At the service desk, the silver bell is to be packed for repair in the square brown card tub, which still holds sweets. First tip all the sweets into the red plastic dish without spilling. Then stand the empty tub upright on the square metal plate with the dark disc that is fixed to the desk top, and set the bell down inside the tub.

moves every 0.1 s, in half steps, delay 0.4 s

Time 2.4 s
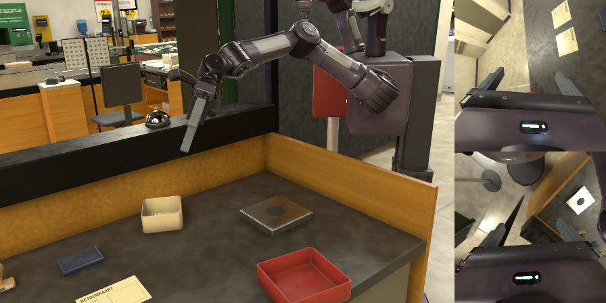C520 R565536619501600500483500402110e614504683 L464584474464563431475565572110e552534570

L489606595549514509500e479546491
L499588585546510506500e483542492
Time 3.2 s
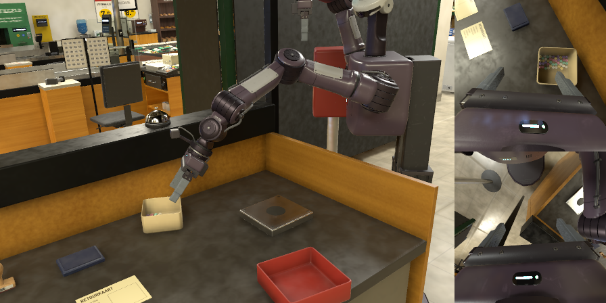C520 R565536619501600500483500402110e614504683 L452631511442580487487506599110e544552570

hold
hold
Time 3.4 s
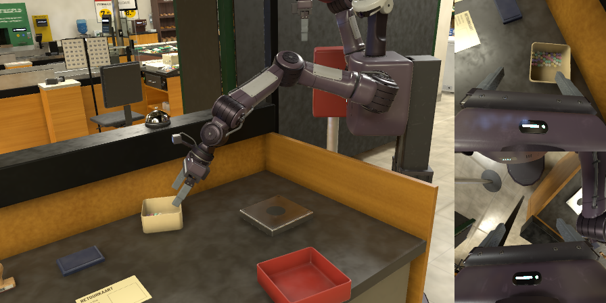C520 R565536619501600500483500402110e614504683 L452634514442581492487501599110e543554570

hold
hold
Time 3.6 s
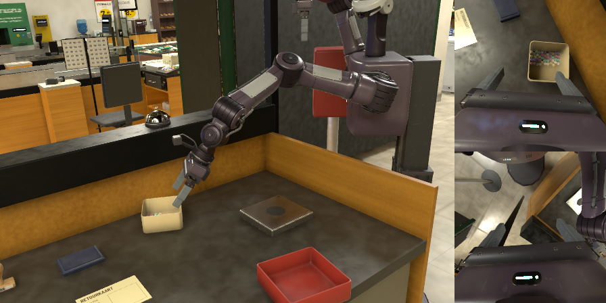C520 R565536619501600500483500402110e614504683 L452634514442581492487500599110e543554570

L504496503
L505494505
hold
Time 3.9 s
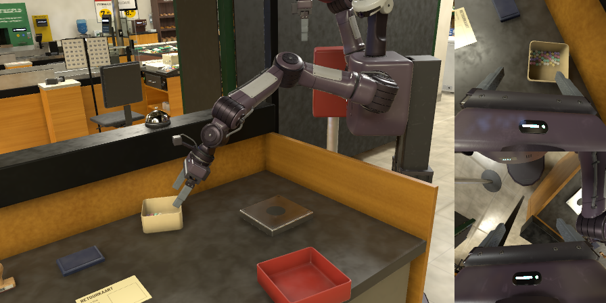C520 R565536619501600500483500402110e614504683 L452634514442581493487500599110e543554570

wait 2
L496508499500500500460
L488522498500500500460
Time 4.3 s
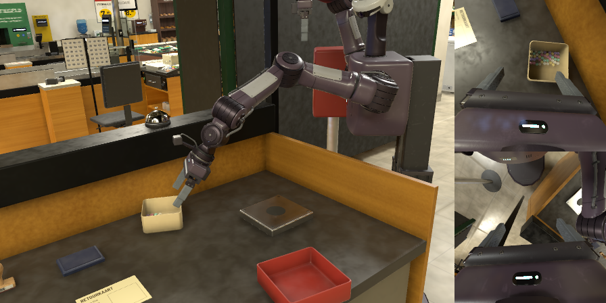C520 R565536619501600500483500402110e614504683 L452633515442581493487500599110e543553571

L476540495500500500460
L465552491
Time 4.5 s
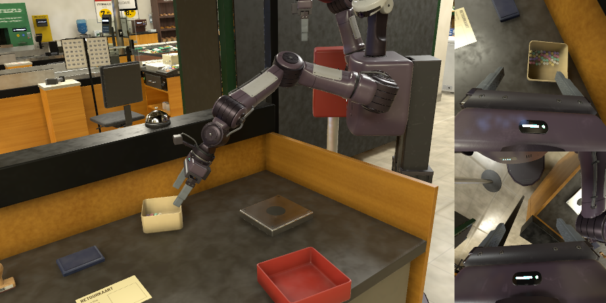C520 R565536619501600500483500402110e614504683 L452633515442581493487500599110e543553571

L461558493498500500460
L464556495498500502460
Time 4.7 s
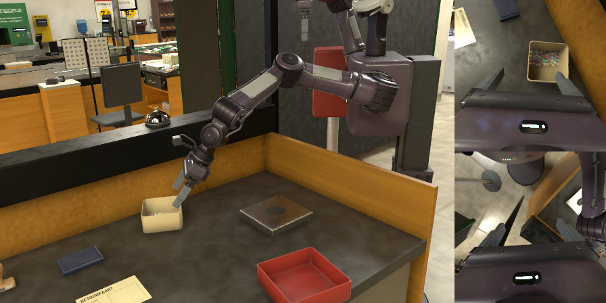C520 R565536619500600500483500402110e614504683 L451636514442581493487500599110e543555569

L472542498500500502471
L482528500
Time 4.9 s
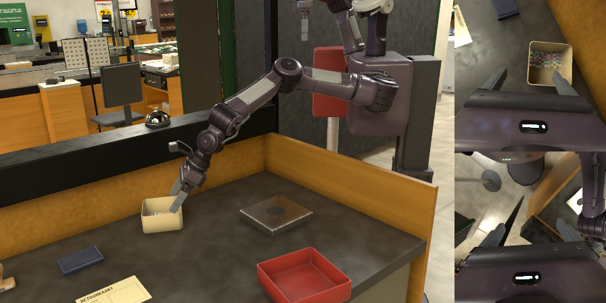C520 R565536619500600500483500402110e614504682 L447642513442581493487500599083e541561565

L490514501
L496508499
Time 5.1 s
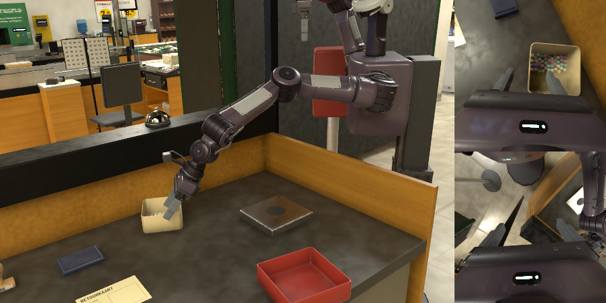C520 R564536619501600500483500402110e614504683 L442649512442581492487500599054e540567561

L500502502
hold
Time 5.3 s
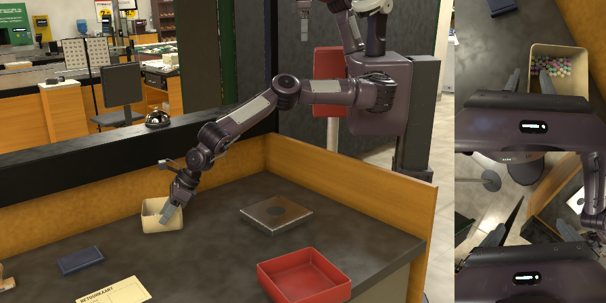C520 R565536619501600500483500402110e614504683 L440652512442581492487500599040e540571557

hold
L504496503500500500460
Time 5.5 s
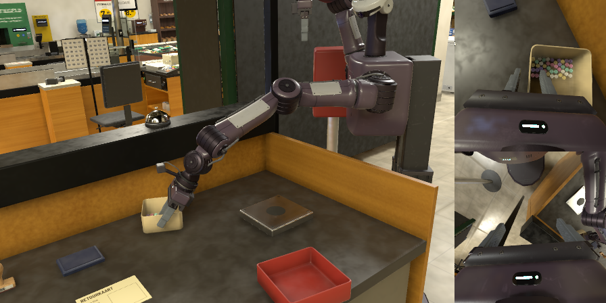C520 R565536619500600500483500402110e614504683 L439653512442581492487500599040e540572556

hold
hold
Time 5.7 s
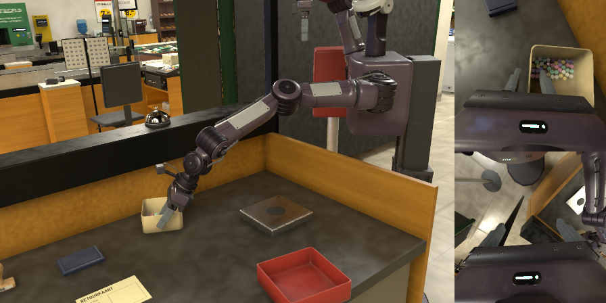C520 R565536619501600500483500402110e614504683 L438654512442581492487500599040e540573556

hold
hold
hold
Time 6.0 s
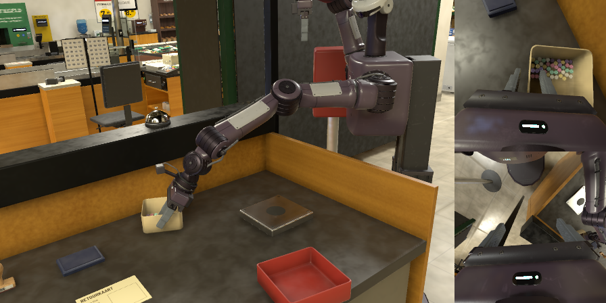C520 R565536619501600500483500402110e614504683 L438654512442581492487500599037e540573555

hold
hold
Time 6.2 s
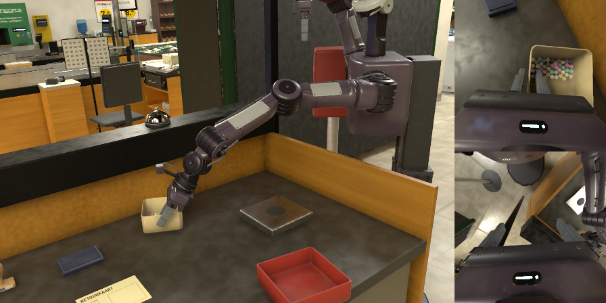C520 R565536619501600500483500402110e614504683 L438654512442581492487500599008e540573555

hold
hold
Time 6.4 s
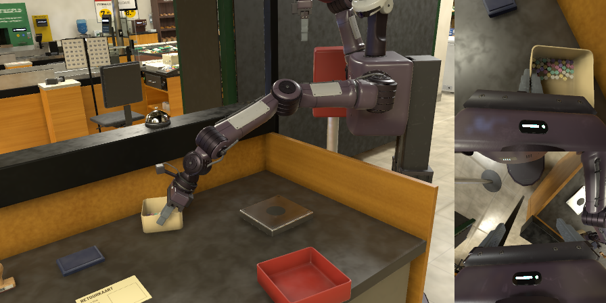C520 R565536619501600500483500402110e614504683 L438654512442581492487500599003e540573555

R504494503 L504492503
R504482503e494484497 L504480503e501486494
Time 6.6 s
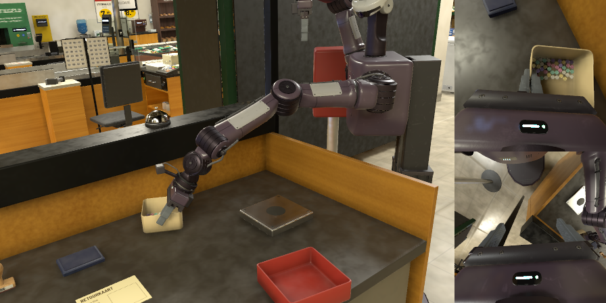C520 R565536619501600500483500402110e614504683 L438654512442581492487500599002e540573555

R504466503e497466496 L504462503e501470494
R506452503e492458497 L504448503e501460494
R506446503e488460498 L506444503e501458496
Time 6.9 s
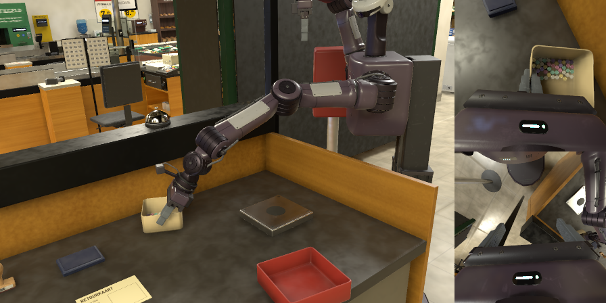C520 R565536619501600500483500402110e614504683 L438653512442581492487500599002e540572556

R504450503e490460499 L506448503e501460494
R502458502e492460497 L504456503e501464492
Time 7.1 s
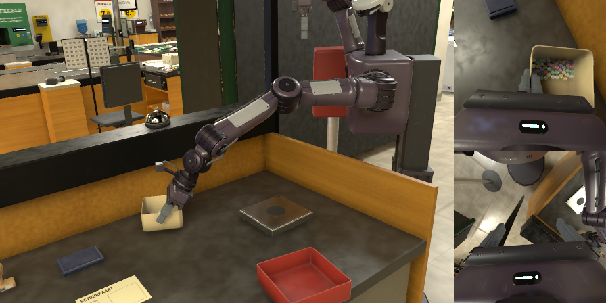C520 R564532619501600500483500402110e614500683 L438650512442581492487500599002e540568556

R502466502e497460496 L504464501e499470492
R504478503e499464494 L504476501e499480492
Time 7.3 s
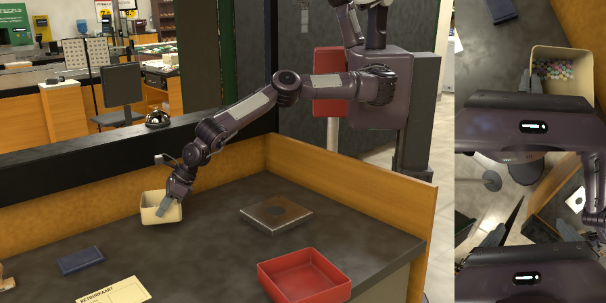C520 R565526619501600500483500402110e613496683 L438643512442581492487500599002e540563556

hold
R504498503
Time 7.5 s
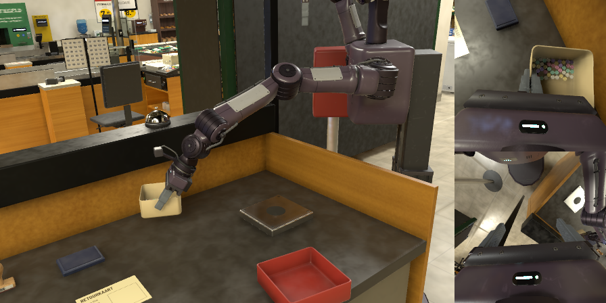C520 R565521619500600500483500402110e613491683 L438639512442581492487500599002e540558556

hold
hold
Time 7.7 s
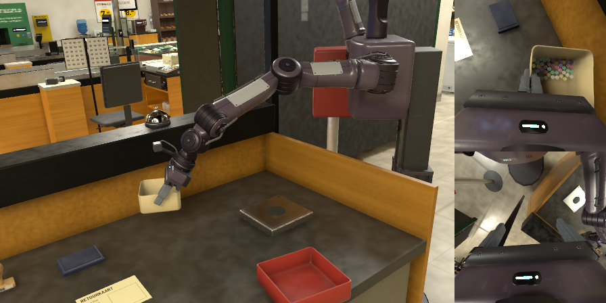C520 R565519619501600500483500402110e614487683 L438636512442581492487500599002e540555556

R504498503
L510494499
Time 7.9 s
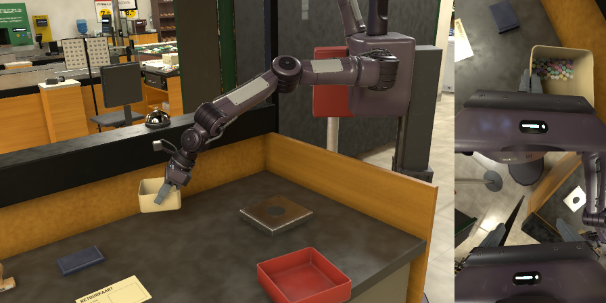C520 R565519619501600500483500402110e614486683 L439636512442581492487500599002e540555555

L521492493498500500500
L537490479495498495500
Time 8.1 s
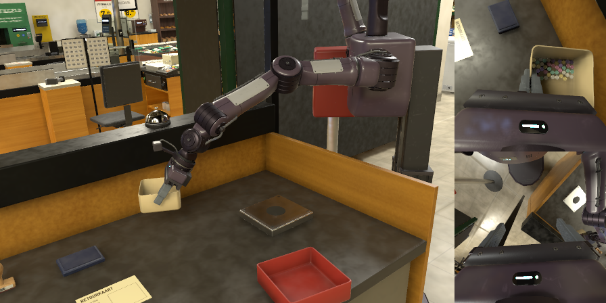C520 R565519619501600500483500402110e614487683 L438636512442581492487500599002e540555555

L559488464491498491500
L577486450491498491500
